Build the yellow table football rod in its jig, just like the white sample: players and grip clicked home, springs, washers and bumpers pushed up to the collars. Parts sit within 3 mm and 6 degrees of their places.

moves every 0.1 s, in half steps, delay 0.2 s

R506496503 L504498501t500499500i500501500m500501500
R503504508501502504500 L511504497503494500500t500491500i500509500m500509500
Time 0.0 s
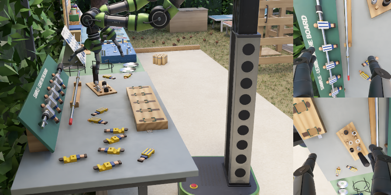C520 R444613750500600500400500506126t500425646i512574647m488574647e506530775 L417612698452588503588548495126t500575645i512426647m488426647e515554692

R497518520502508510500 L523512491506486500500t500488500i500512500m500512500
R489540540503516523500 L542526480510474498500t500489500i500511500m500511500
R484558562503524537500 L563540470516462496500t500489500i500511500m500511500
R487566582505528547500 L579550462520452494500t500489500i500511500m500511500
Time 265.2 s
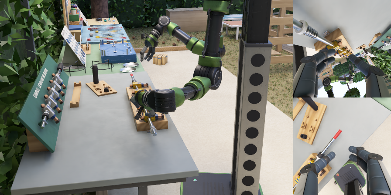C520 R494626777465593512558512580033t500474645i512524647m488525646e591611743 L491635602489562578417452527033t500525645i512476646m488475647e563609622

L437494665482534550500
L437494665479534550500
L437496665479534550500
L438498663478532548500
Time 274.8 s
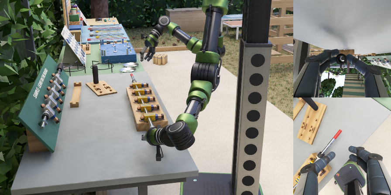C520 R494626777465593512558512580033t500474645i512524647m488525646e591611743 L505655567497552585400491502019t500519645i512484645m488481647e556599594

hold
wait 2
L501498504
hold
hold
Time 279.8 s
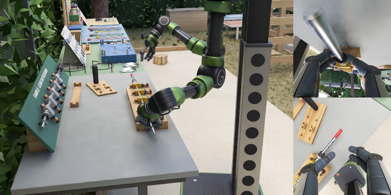C520 R494626777465593512558512580033t500474645i512524647m488525646e591611743 L499654602505575566401498510021t500520645i512484645m488481647e568611631

Li500497500
Lt500502500i500497501m500498500
R494502500501500504500t500493500i500508499m500507500 L501492493i500497501
R479508499506498511500 L501480482i500497501
R453518496513494524500t500494500 L497454469494500500500t500501500
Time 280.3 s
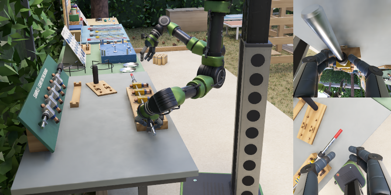C520 R494626777465593512558512580033t500474645i512524647m488525646e591611743 L500654602505575566401498510029t500524645i512479646m488476647e568611631

R424530495522490538500i500503500 L490422459487500502500
R398540493527488549500 L478398454467500502500
R378548490533488555500 L466388452439502505500
R367552490536488555500 L461394457418502507500
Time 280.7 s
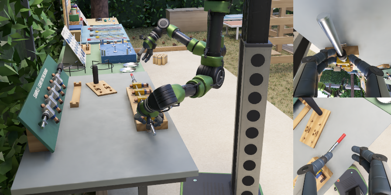C520 R490628777458589515556513582047t500468645i512532646m488531646e593611742 L499650599505576565401498510032t500525645i512476646m488476647e567610628

R361554490537488553500 L463408464410502509500
R361552490537490551500 L471430475417502508500
R358550490539492549500 L481448482434502508500
R363546492537496545500 L490468490453500505500
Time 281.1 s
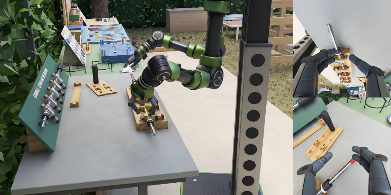C520 R467636776432568526546512588048t500467645i512532646m488532646e592611744 L493633590503595532401499512032t500525645i512476647m488476647e565610628

R371542497536500538500 L496482493475500503500
R388532505529502528500
R410522515
R434512519
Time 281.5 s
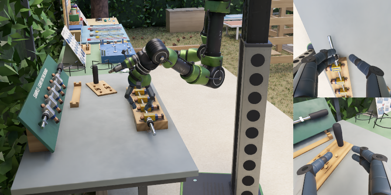C520 R444643774417543535541504591048t500467645i512532646m488532646e580611748 L490626587500600502401500512032t500525645i512476647m488476647e567611632

R455506517
R473502513
hold
hold
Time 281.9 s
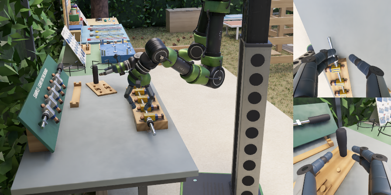C520 R432646777414534539541500591048t500467645i512532646m488532646e569609750 L490626586500600500401500512032t500525645i512476647m488476647e567611632

hold
hold
hold
hold
R485502510
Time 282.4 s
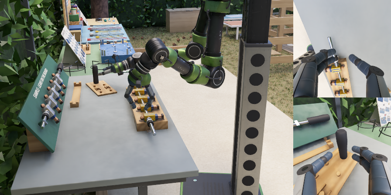C520 R430646778414534539541500591048t500467645i512532646m488532646e567609751 L490626586500600500401500512032t500525645i512476647m488476647e567611632

R468506519
R454508525
R449508523
R456506522
R466504517
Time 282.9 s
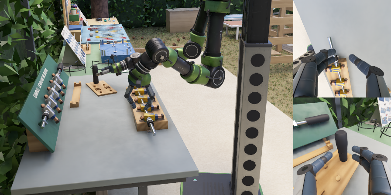C520 R426647780414534539541500591048t500467645i512532646m488532646e562607753 L490626586500600500401500512032t500525645i512476647m488476647e567611632

R479502513
R487500507
hold
hold
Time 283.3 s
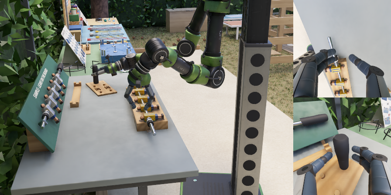C520 R419648783414534539541500591048t500467645i512532646m488532646e554605755 L490626586500600500401500512032t500525645i512476647m488476647e567611632

hold
hold
Rt500508500i500492500m500492500
Rt500512500i500488500m500488500
Rt500512500i500488500m500488500
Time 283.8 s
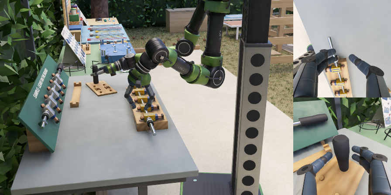C520 R418649783414534539541500591048t500467645i512532646m488532646e553604755 L490626586500600500401500512032t500525645i512476647m488476647e567611632

Rt500503500i500498500m500498500
Rt500508497i500495498m500494498
Rt500516493i500488496m500488496
Rt500520491i500484494m500484494
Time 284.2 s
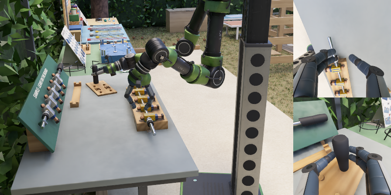C520 R418648783414534539541500591030t500476646i512523647m488523647e553604755 L490626586500600500401500512032t500525645i512476647m488476647e567611632

Rt500518493i500485495
R503488500t500518493i500483494m500482494
R503472500
R503442500
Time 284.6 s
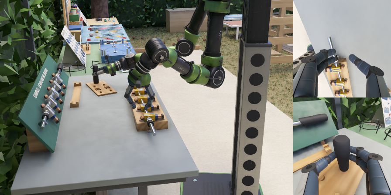C520 R418649783414534539541500591027t500479644i512523646m488523646e553604755 L490626586500600500401500512032t500525645i512476647m488476647e567611632

R503408503
R520404517480504497500
R549430542448512494500
R577472567418518490500
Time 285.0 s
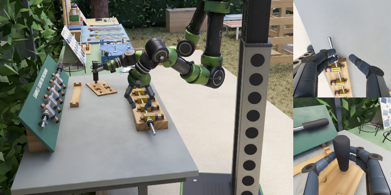C520 R418642783414534539541500591027t500479644i512523646m488523646e555605755 L490626586500600500401500512032t500525645i512476647m488476647e567611632

R594504581402524486500
R601526588395526479500
R600536587395526470500
R596540582401526459500
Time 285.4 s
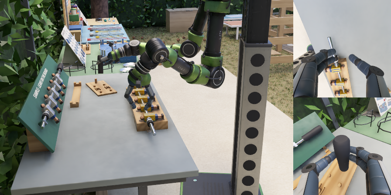C520 R426634789418548532547523585027t500479644i512523646m488523646e561607756 L490626586500600500401500512032t500525645i512476647m488476647e567611632

R590542577407526446500
R584540568416526432500
R577538561424524420500
R571534553435524409500
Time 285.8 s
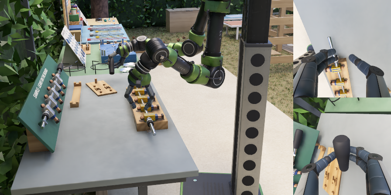C520 R443642804435576505567554550027t500479644i512523646m488523646e563607762 L490626586500600500401500512032t500525645i512476647m488476647e567611632

R567530543445522402500
R560524522459520407500
R547516495472514425500
R532508473484508451500
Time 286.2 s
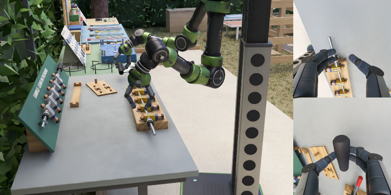C520 R455649812473594478592531523027t500479644i512523646m488523646e553600774 L490626586500600500401500512032t500525645i512476647m488476647e567611632

R519500466493504473500
R512498473
R505498483
R503498491
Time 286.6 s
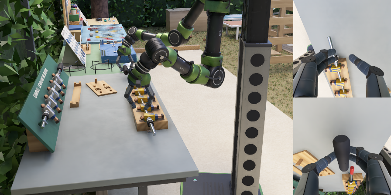C520 R462651810504594466599502515027t500479644i512523646m488523646e546595778 L490626587500600500401500512032t500525645i512476647m488476647e567611632

hold
hold
hold
R516504498499498501500
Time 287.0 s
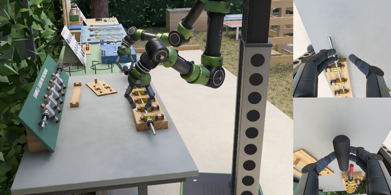C520 R462651808505594466599500514027t500479644i512523646m488523646e546596777 L490626586500600500401500512032t500525645i512476647m488476647e567611632

R530510498497498500500
R541514498494498500500
R541514498494498500500
R530510498
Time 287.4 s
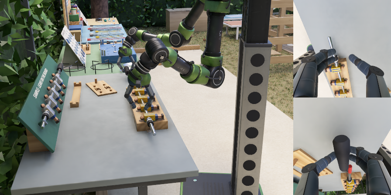C520 R465652808505594465599500515027t500479644i512523646m488523646e547596777 L490626586500600500401500512032t500525645i512476647m488476647e567611632

R520506494499498499500
R510500490
R506498486
R504498484
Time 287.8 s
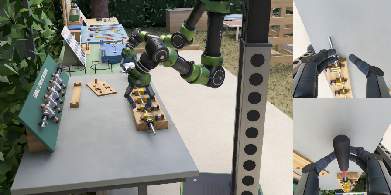C520 R469654807506593464599500516027t500479644i512523646m488523646e550598776 L490626587500600500401500512032t500525645i512476647m488476647e567611632

R503498483t500517494
R505498480
R505498477
R504498482
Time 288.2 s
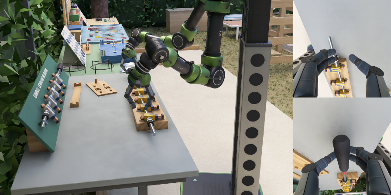C520 R470654805506593464599500516027t500479644i512523646m488523646e551599775 L490626586500600500401500512032t500525645i512476647m488476647e567611632

R503498489
hold
hold
hold
